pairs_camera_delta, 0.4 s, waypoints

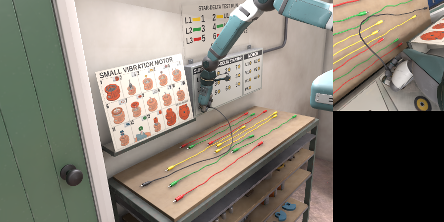R 206 -19 1363, 26 49 83, -51 80 -31, 0, tips 20 38 105, 18 59 108, 6 45 62. Camera 1472, -9 -94 -33

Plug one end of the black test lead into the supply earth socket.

position x=-1 y=-1 z=+1 rotation rx=-0.2 ry=+0.3 rz=-0.2 grip=+14 thumb thumb_x=-1 thumb_y=-11 thumb_z=+2 index index_x=-1 index_y=+9 index_z=-1 middle middle_x=+0 middle_y=-2 middle_z=+6
